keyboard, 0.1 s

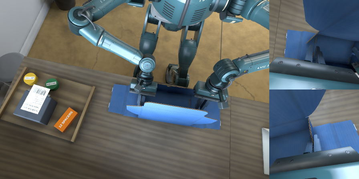R 42 806 228, -11 76 -63, -98 0 17, 2. L 284 731 206, -12 94 -32, -98 -5 21, 10. Base. Camera 828, 2 93 36, 100 -2 0

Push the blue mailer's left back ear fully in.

R> x2 L> d7 s3 e1 j3 x3
